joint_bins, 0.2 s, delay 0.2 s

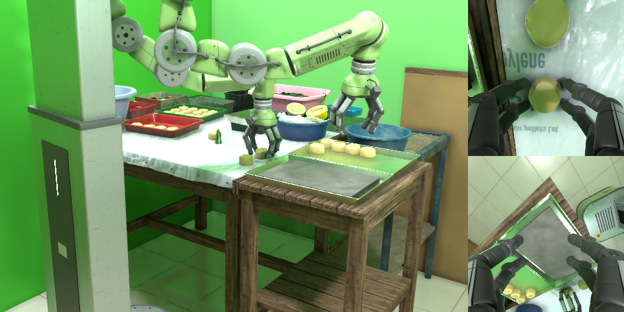R joints 40 -8 74 45 128 149 -69, 440 -451 195, 6 12 -99, -88 47 0, 62, tips 18 -39 146, 18 39 146, -18 39 146, -18 -39 146. L joints -26 25 13 53 144 111 90, 539 -27 20, 0 0 -100, -18 98 0, 47, tips 18 32 146, 18 -31 146, -18 -31 146, -18 31 147. Torso joints 740. Base. Camera -756 -1250 530, 66 69 -28, 72 -69 1

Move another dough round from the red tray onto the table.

128 128 128 128 128 128 128 126 128 128 128 128 128 128 128 128 128 128 128 128 136 105 150 148 111 158 92 95 128 128 128 128 128 128 128 128 128 128 128 128 128 128 128 128
